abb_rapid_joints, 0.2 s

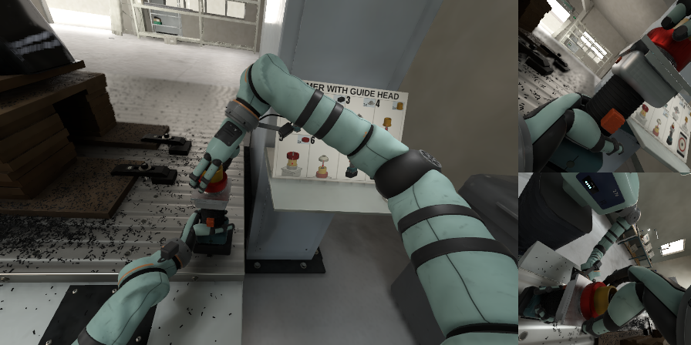R joints 100 59 -54 84 159 -103 -51, 559 -107 230, 24 20 -95, -64 77 0, 63, tips 13 2 104, 18 77 105, 4 77 105. L joints 46 10 -33 96 40 -26 88, 561 -137 98, 0 -100 0, -100 0 1, 21, tips 11 -11 107, 21 -48 99, 4 -41 99. Torso joints 118. Base. Head -24 20. Camera 244 -39 483, 71 -38 -59, -39 -91 12
T_ROB_R: MoveAbsJ [99.6,58.8,-53.7,84.0,158.7,-103.0,-50.9], vmax, fine, tool0;
T_ROB_R: g_MoveTo 62.6;
T_ROB_R: Set_thumb [12.6,1.6,104.4];
T_ROB_R: Set_index [18.0,76.9,105.1];
T_ROB_R: Set_middle [3.8,76.7,105.2];
T_ROB_L: MoveAbsJ [45.6,9.6,-32.7,95.9,39.7,-25.5,88.1], vmax, fine, tool0;
T_ROB_L: g_MoveTo 21.3;
T_ROB_L: Set_thumb [10.6,-10.7,106.6];
T_ROB_L: Set_index [20.8,-47.8,99.4];
T_ROB_L: Set_middle [4.2,-41.5,98.7];
Set_torso [118.3];
Set_base [0.0,0.0,0.0];
Set_head [-24.0,20.0];

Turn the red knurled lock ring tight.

T_ROB_R: MoveAbsJ [99.8,58.7,-54.0,83.9,158.7,-103.1,-50.5], vmax, fine, tool0;
T_ROB_R: g_MoveTo 62.3;
T_ROB_R: Set_thumb [12.5,2.0,104.4];
T_ROB_R: Set_index [18.0,77.6,105.0];
T_ROB_R: Set_middle [3.3,77.5,105.2];
T_ROB_L: MoveAbsJ [45.7,9.8,-32.9,95.9,39.8,-25.1,87.7], vmax, fine, tool0;
T_ROB_L: g_MoveTo 5.9;
T_ROB_L: Set_thumb [11.1,-29.1,105.8];
T_ROB_L: Set_index [17.5,-35.3,94.1];
T_ROB_L: Set_middle [4.2,-32.2,92.3];
